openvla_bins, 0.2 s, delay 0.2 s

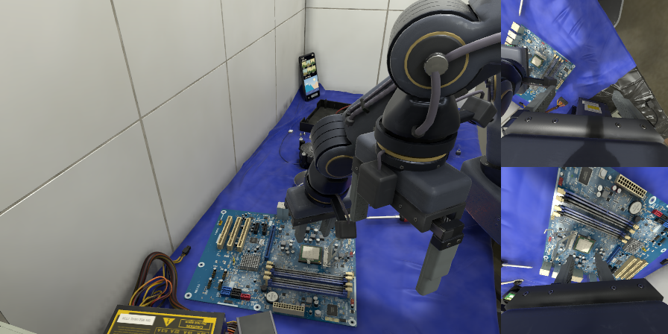R 114 120 674, -3 67 74, -97 18 -19, 40. L 160 87 420, 6 83 56, 35 51 -79, 110. Camera 546, -5 -83 -56

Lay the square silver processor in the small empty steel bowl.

128 132 130 129 156 145 92 128 128 128 128 128 128 255
